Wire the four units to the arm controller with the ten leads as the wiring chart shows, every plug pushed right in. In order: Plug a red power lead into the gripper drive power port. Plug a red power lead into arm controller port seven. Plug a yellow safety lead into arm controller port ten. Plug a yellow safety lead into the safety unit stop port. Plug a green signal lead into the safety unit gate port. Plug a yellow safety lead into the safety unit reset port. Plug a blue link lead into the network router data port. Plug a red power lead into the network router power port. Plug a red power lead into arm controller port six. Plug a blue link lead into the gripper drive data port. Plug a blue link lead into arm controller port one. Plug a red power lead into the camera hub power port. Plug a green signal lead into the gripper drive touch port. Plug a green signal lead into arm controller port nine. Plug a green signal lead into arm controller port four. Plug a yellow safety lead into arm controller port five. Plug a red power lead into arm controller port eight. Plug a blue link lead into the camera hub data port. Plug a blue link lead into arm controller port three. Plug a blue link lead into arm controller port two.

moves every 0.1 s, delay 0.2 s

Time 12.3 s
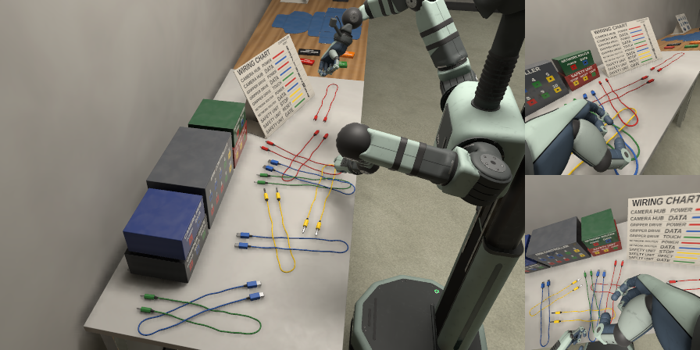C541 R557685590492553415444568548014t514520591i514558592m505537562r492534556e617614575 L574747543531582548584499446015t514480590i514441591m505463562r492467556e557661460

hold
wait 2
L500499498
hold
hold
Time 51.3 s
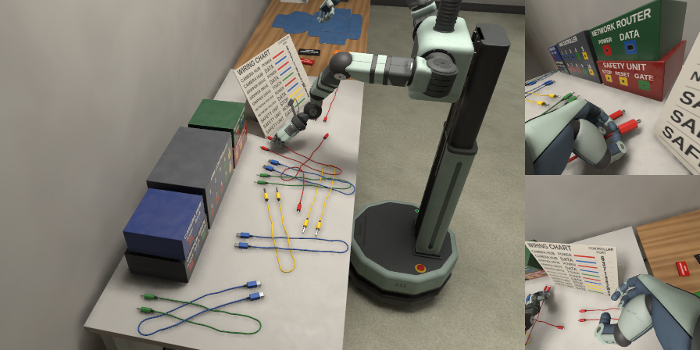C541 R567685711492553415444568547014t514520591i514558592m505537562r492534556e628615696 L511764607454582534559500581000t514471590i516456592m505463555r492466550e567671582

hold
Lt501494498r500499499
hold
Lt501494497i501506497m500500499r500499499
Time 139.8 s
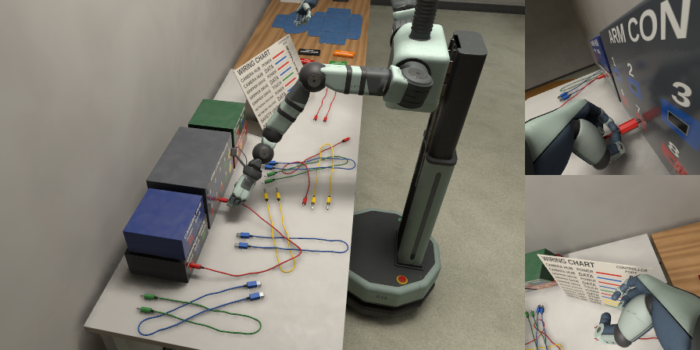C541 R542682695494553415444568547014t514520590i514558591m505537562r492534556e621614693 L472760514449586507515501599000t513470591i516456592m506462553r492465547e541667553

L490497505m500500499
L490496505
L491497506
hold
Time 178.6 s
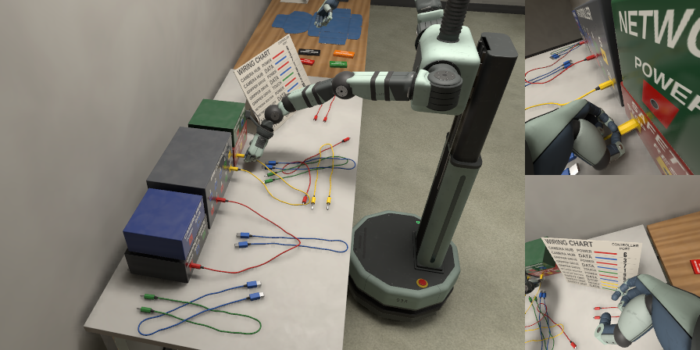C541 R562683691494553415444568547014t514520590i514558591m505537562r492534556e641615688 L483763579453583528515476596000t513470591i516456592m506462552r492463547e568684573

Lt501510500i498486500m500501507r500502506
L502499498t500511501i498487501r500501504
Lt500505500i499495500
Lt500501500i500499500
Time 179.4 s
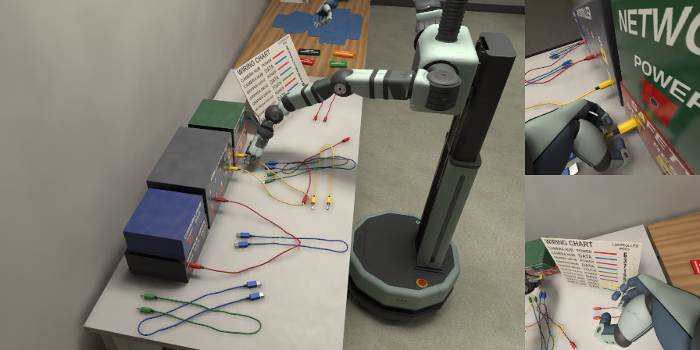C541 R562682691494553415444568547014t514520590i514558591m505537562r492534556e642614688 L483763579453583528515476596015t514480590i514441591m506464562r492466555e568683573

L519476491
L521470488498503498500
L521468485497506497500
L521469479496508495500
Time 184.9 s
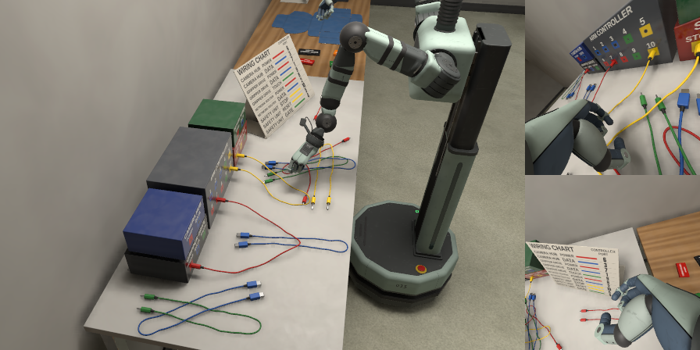C541 R566682710494553415444568547014t514520590i514558591m505537562r492534556e646614707 L529756550484598513563500578014t514479590i514442591m506464562r492466555e571644570

L497517480t501497499i501504499m500500499r499500500
L499518488t501491496i502509496m500500498r500500498
L501518494t500502501i500498501m500500501r500500501
L501517499r500500501
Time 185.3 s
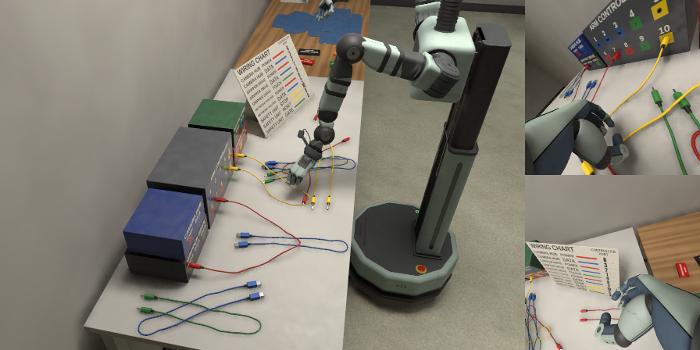C541 R566682710494553415444568547014t514520590i514558591m505537562r492534556e646614707 L526764540484598513563500578005t515473589i515448590m505464561r491466555e568652563

L501514500i498493503
L501510500
L501507500
L500504500
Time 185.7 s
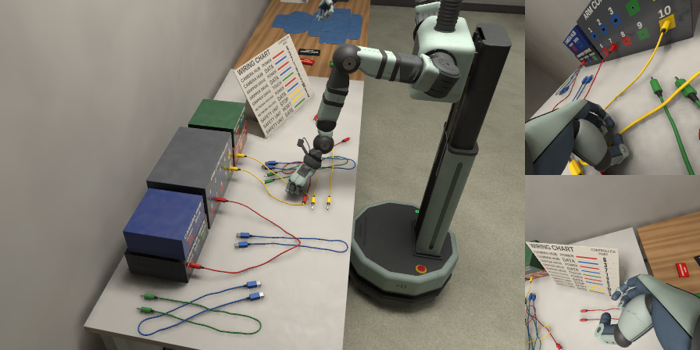C541 R566682710494553415444568547014t514520590i514558591m505537562r492534556e646614707 L526770539484598513563500578008t515475590i515445591m505464562r491466555e566658562

L501502499
L501502499
hold
hold
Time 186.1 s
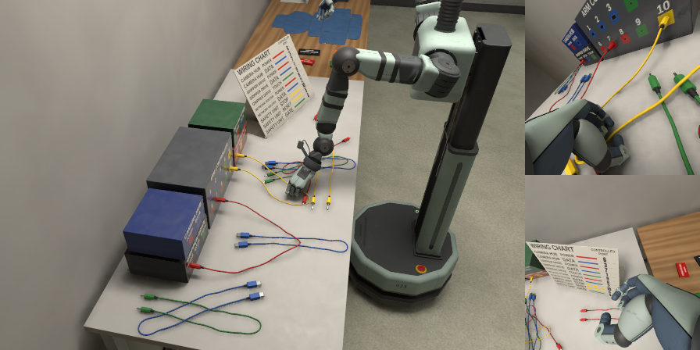C541 R566682710494553415444568547014t514520590i514558591m505537562r492534556e646614707 L526772539483598513563500578009t515476590i514445591m505464563r491466555e566659562

Lt500499501i500501501
Lt500496501i501504501
hold
Li501505500
Li500505500
Lt500498500i500505500
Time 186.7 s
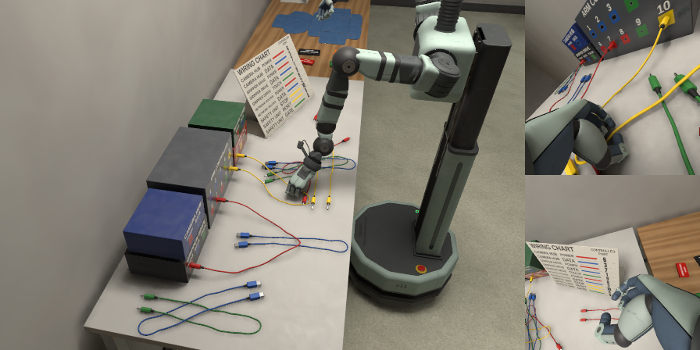C541 R566682710494553415444568547014t514520590i514558591m505537562r492534556e646614707 L526772539483598513563501578005t515473590i515448592m505464563r491466555e566659562

Li500505500
Lt500497500i501505500
Li501505500
R501499499 Lt499497501i500504500
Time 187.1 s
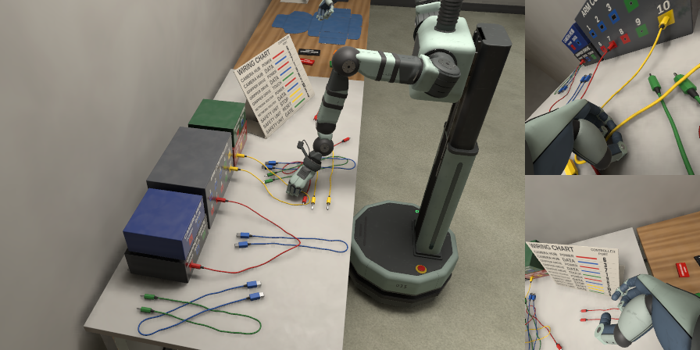C541 R566682710494553415444568547014t514520590i514558591m505537562r492534556e646614707 L526772539483598513563501578000t515471590i516455591m505464562r491466555e566659562

Lt499496501i500504499
Li500504499
Lt500499500i501502499
Lt500497498i501505497m500500498r500500499
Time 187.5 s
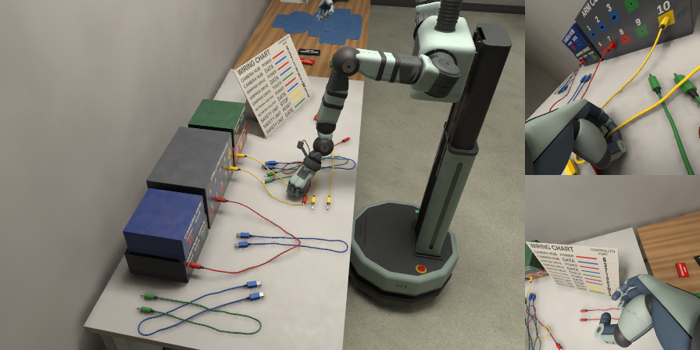C541 R567682710494553415444568547014t514520590i514558591m505537562r492534556e646614707 L526772539483598513563501578000t515469591i516457592m505464562r491466555e566659562

Lt500494497i501507496m500500497r500500497
Li501507496
Lm500500497
L502501500r500500498
L501499500m500500497r500500498
L501496499r500500498
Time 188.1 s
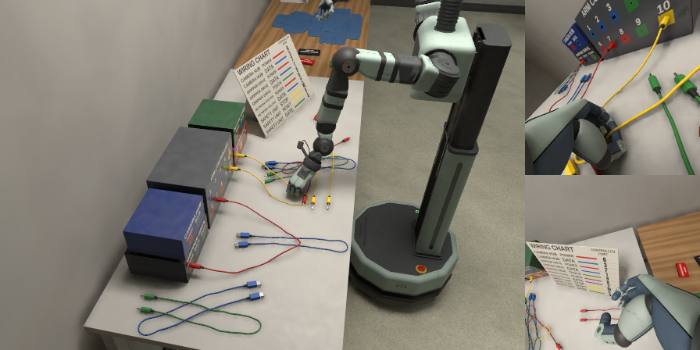C541 R566682710494553415444568547014t514520590i514558591m505537562r492534556e646614707 L526772539483598513563501578000t515469590i517457591m505464559r491466553e566660562

L501492499m500500497r500500498
L502489500t500496498i500505497r500499498
L501487500t500497499i499504498m500499498
L501489499m500499500r500499499
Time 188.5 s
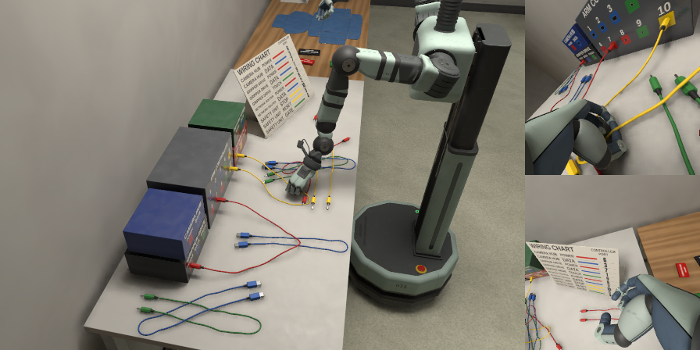C541 R566682710494553415444568547014t514520590i514558591m505537562r492534556e646614707 L526770539484598513563500578000t515469590i518457592m505464556r491466550e566658562

L500491499r500499500
Lm500500501r500500501
Lm500500501
hold
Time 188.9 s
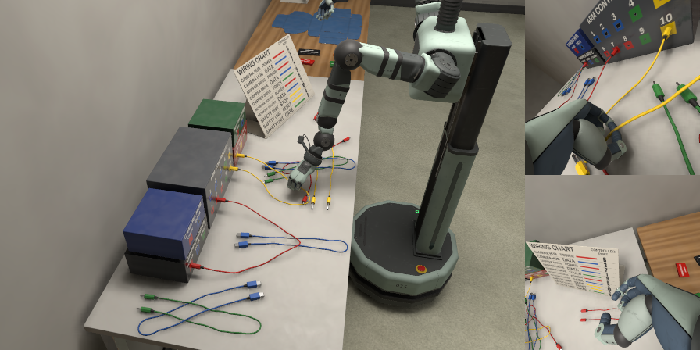C541 R566682710494553415444568547014t514520590i514558591m505537562r492534556e646614707 L526766539484598513563500578000t515470590i516457592m505463555r491465549e567653562

L501499500m500500501
hold
hold
hold
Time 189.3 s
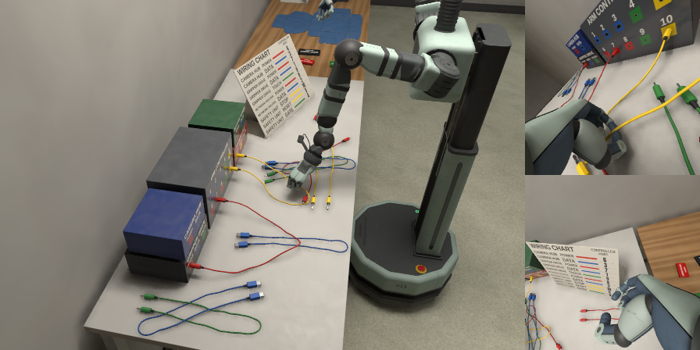C541 R566682710494553415444568547014t514520590i514558591m505537562r492534556e646614707 L526765539484598513563500578000t515470590i516457592m505463555r491465550e567653562

hold
hold
L497498497
L493496495
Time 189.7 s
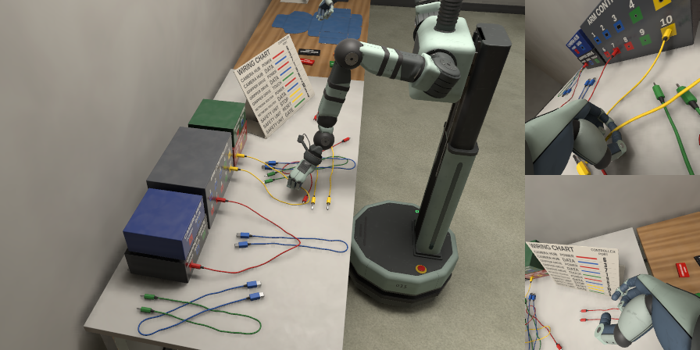C541 R566682710494553415444568547014t514520590i514558591m505537562r492534556e646614707 L526765539484598513563500578000t515470590i516457592m505463556r491465550e567653562

L487494493
L480493491
L477494489
L476495488
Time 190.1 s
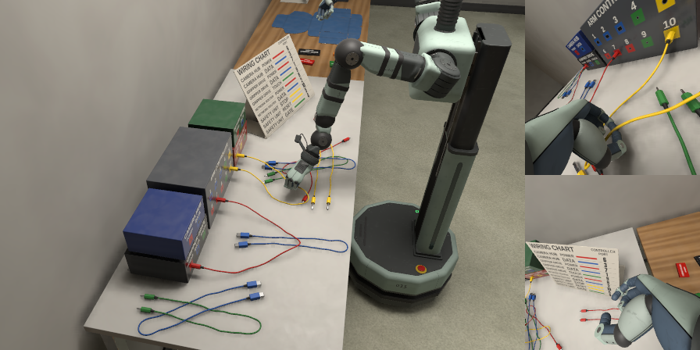C541 R566682710494553415444568547014t514520590i514558591m505537562r492534556e646614707 L523764538483598513563500578000t515470590i516457592m505463556r491465550e568652561

L475498487
L475500488
L476502488
L477504489
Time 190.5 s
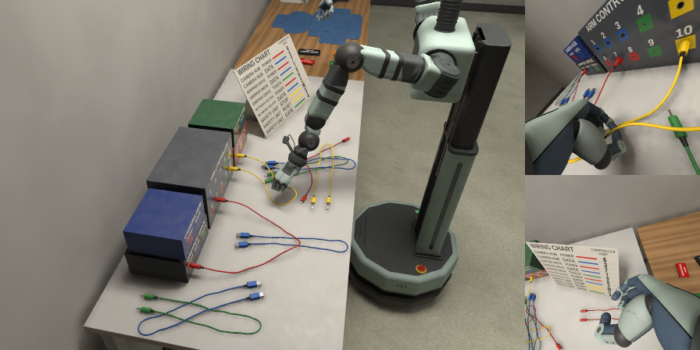C541 R566682710494553415444568547014t514520590i514558591m505537562r492534556e646614707 L512762533484598513563500578000t515470590i516457592m505463556r491465550e567654558

L479508489
L481510491
L487511494
L494511496
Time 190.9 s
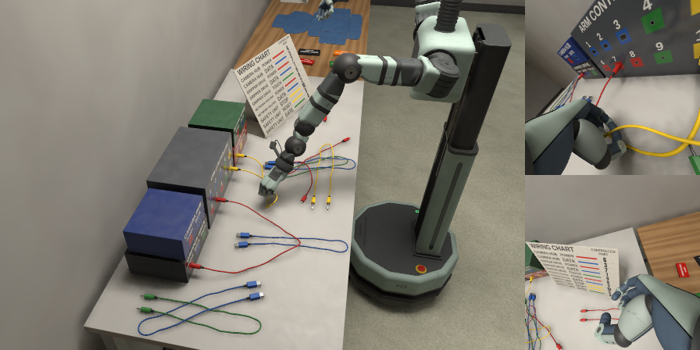C541 R566682710494553415444568547014t514520590i514558591m505537562r492534556e646614707 L501764528484598513563500578000t515470590i516457592m505463556r491465550e566662555

L498508498
L500504500t500497499i501503498
L501502500t499500500i500499499m500500502r500500502
Lt499507500i499489500m500499503r500501504
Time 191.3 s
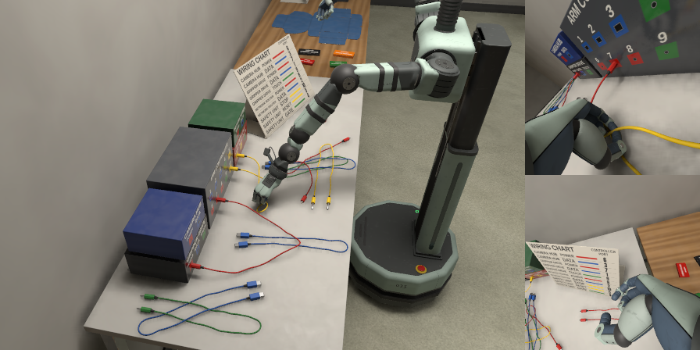C541 R566682710494553415444568547014t514520590i514558591m505537562r492534556e646614707 L497769526484598513563500578000t515470590i516457592m505463556r491465550e565669553

Lt499511501i498484500m500499504r500501505
L501499500t499511501i498486500
Lm500501504
Lt500502500
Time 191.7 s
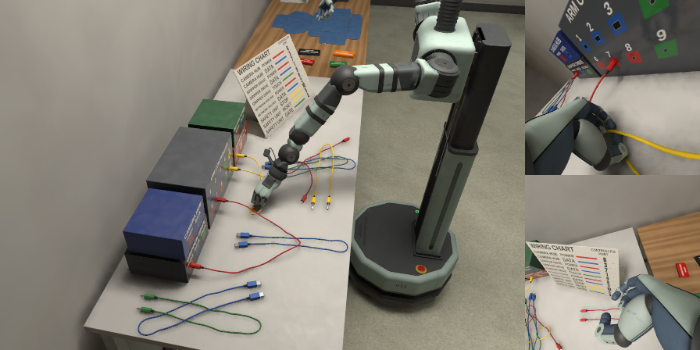C541 R566682710494553415444568547014t514520590i514558591m505537562r492534556e646614707 L497770526484598513563500578008t514475591i515448592m505462559r491466553e565670553

Li500499500
L501498500t500500499
L501494500
L501489499
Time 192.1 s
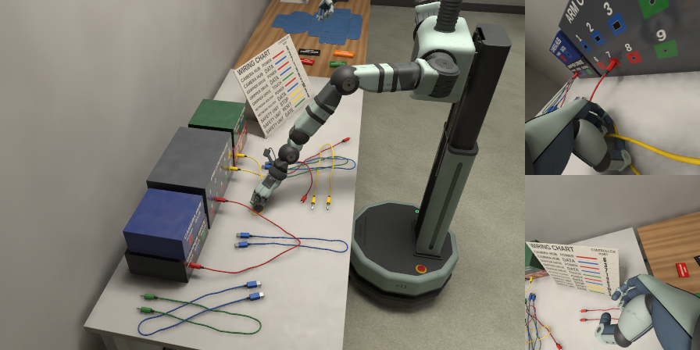C541 R566682710494553415444568547014t514520590i514558591m505537562r492534556e646614707 L497770526484598513563500578017t514481591i514440592m505463563r491466555e565670553

L501481499
L501474500
L501470500
L501471500
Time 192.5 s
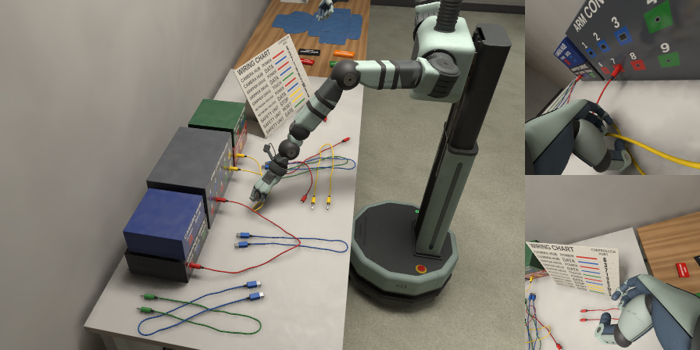C541 R566682710494553415444568547014t514520590i514558591m505537562r492534556e646614707 L497764526483598513563500578017t514481590i514440592m505463563r491466555e565666553

L501479500
L501486499
L501493499
hold
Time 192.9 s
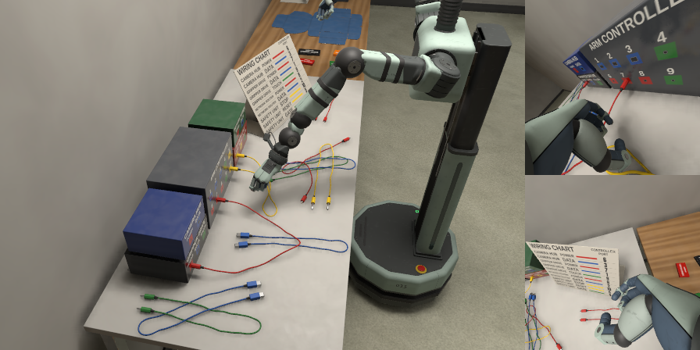C541 R566682710494553415444568547014t514520590i514558591m505537562r492534556e646614707 L497753526483598513563501578017t514481590i514440592m505463563r491466555e567656553

hold
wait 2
L501499500
L501499501
hold
